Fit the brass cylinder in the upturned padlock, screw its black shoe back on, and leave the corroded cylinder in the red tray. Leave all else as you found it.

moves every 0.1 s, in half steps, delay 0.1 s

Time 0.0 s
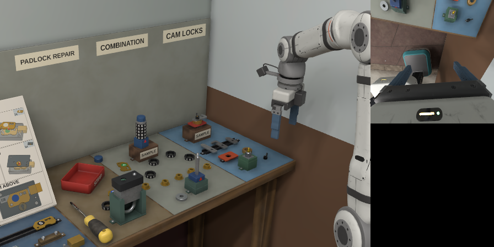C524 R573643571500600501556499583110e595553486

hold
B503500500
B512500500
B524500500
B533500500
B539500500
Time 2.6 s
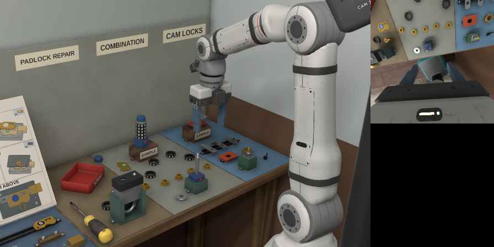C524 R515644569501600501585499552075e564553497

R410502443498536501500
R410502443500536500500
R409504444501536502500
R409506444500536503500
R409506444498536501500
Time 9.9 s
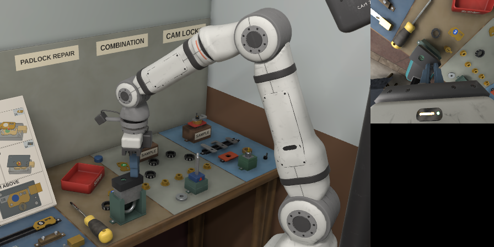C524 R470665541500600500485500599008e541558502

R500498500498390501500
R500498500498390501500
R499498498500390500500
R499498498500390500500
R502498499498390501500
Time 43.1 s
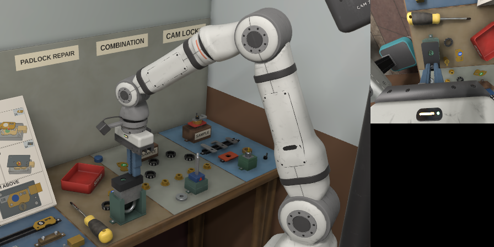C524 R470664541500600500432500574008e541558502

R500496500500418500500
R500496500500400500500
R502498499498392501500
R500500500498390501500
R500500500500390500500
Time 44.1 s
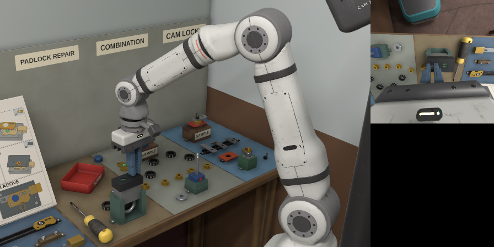C524 R470664541500600500436501424008e541558502

R500498500498498501500
hold
R500500500
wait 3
R502498499
hold
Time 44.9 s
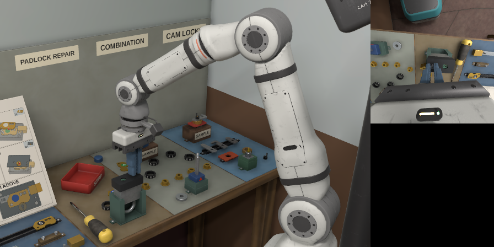C524 R470664540500600500437500422008e541558502

hold
hold
R500502500500500500540
R500502500500500500540
R500498500500500500540
R500494500500502500534
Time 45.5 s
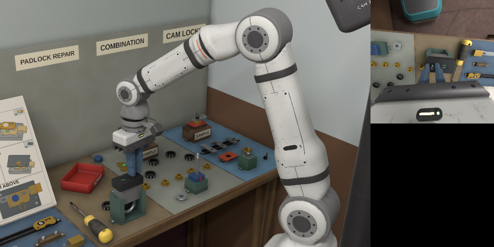C524 R470664540500600500437500422018e541558502

R499492498500512500500
R499492498502528499500
R496496495502556499500
R492500493500582500500
R492502493500594500500
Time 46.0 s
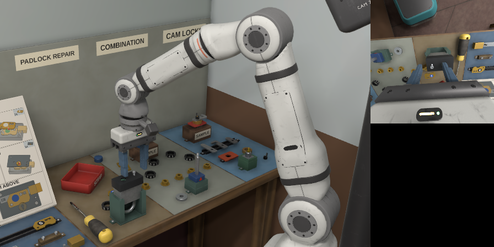C524 R469663540500600500416500446052e541558502

R492500493500596500500
R492500493500598500500
R492500493500598500500
R492500493500596500500
R492502493502594499500
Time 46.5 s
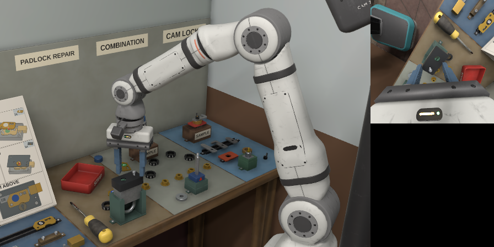C524 R467663538500600500406500533052e540558501

R494506495502576499500
R495512496500554500500
R499518498500528500500
R500522500
R500516500500502500500
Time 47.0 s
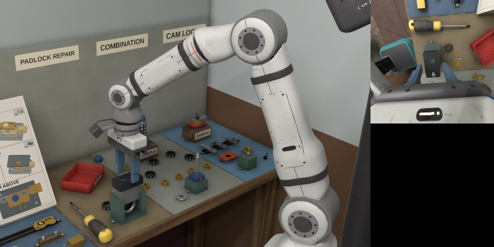C524 R466666537500600501434500575052e538559502

R500508500
hold
hold
hold
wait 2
R500500500500500500496
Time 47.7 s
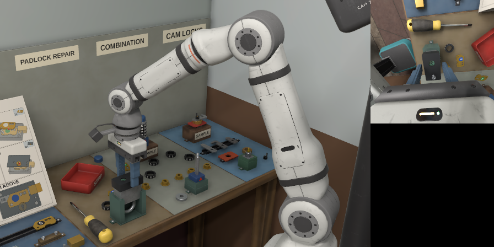C524 R466668537500600500435500576052e537560502

hold
R500500500500500500496
R502500499500500500496
R502500499500500500496
R500498500500500500496
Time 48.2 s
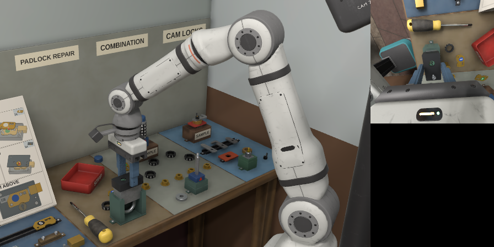C524 R466668537500600500435500576042e537560502

R500500500500500500496
R500500500500500500496
hold
R500502500500500500496
R500494500500500500505
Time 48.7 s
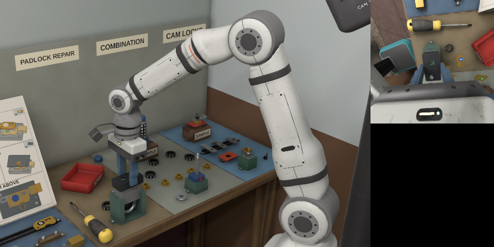C524 R466668537500600500435500576040e537559502

R500482500
R500468500
R503460500
R507464510
R520472525
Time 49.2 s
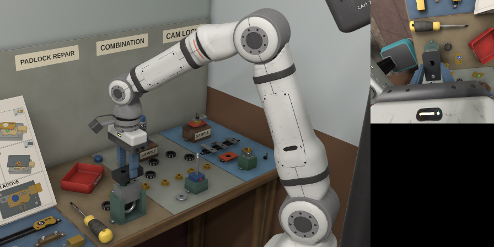C524 R467660537500600501435499576040e541558501

R535484546
R551496567
R557506577
R555512574
R544530557
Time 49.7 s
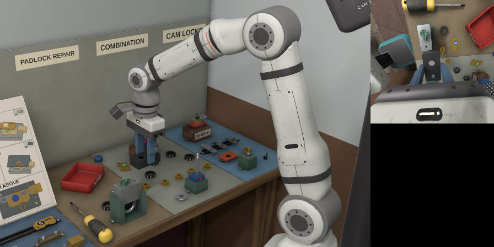C524 R479659555500600500435500576040e546557505

R526556533
R511578514
R504590505
R501592502
R500588500
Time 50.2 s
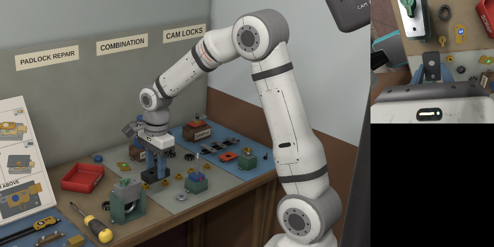C524 R483680559500600500435500576040e538562513

R499570498
R499544498
R502526499
R500518500
R500510500
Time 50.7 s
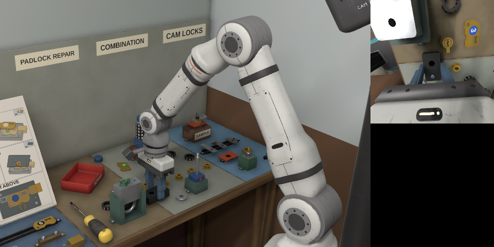C524 R483692559500600500435500576040e533566518

R500504500
hold
hold
R500504500499500498510
R500504500499500498509
hold
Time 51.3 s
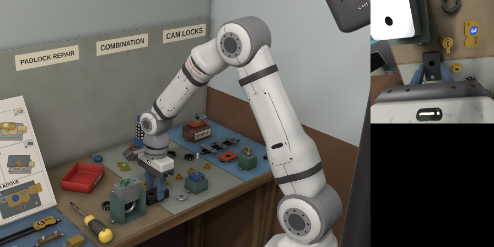C524 R483693559500600499435500576046e532566519

hold
R502488499
R500470500
R500444500
R502416499
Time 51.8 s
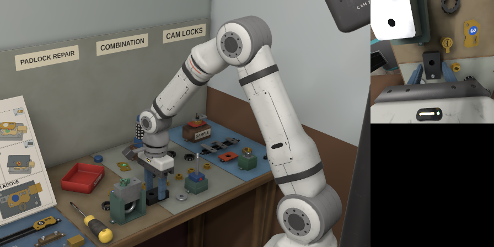C524 R483689559500600500435500576049e535564516

R502400499
R500396500
R491412489
R477438470
R458466449
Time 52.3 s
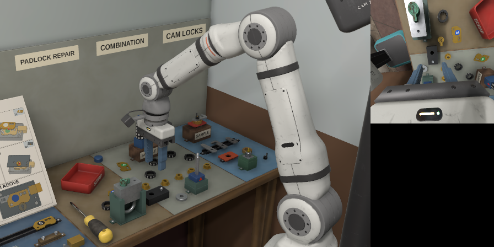C524 R482664557500600500435500576049e545558507

R444488430
R437498422
R437500422
R450510435
R468524459
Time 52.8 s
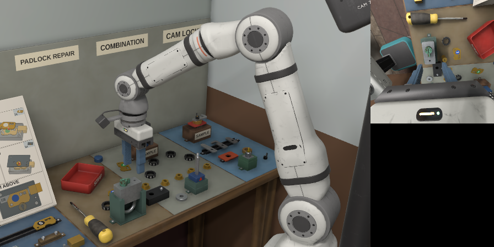C524 R468661540500600500435500576049e540558502

R485532481
R495532494
R500522500
R501512502
hold
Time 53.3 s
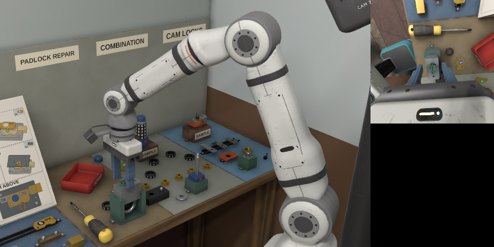C524 R463668534500600500435500576049e535560502

R500502500
hold
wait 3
R500498500500500500460
R500500500500500500460
R500500500500500500460
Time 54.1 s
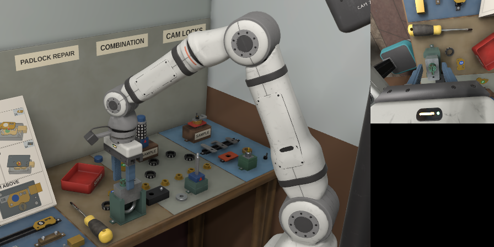C524 R463669535500600500435500576048e535560502

R500500500500500500460
R500498500500500500465
hold
hold
hold
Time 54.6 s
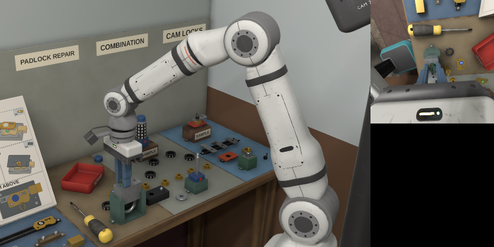C524 R463669535500600500435500576018e535560502

R500494500
R500484500
R500472500
R502466499
R502466499
R500462500
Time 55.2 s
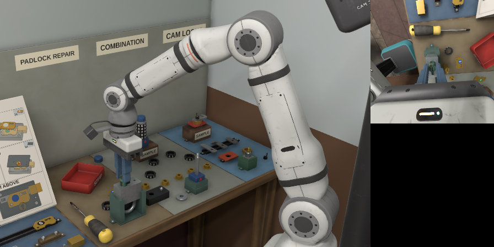C524 R463664535500600500435500576018e538559501

R500470500
hold
R500498500
hold
hold
R490498513
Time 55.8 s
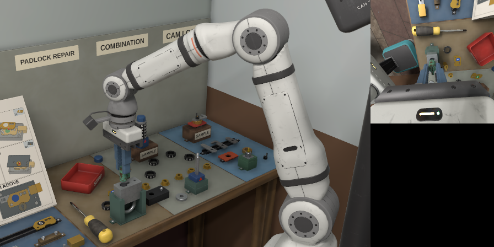C524 R463659535500600500435500576018e539558500

R476496528
R459496552500498500500
R444498568
R436500577
R434502578
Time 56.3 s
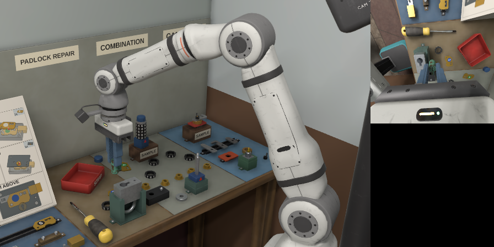C524 R453658547500600499434501575018e528565509

R437502579
R437502579
R435500580
R436504577
R446520564
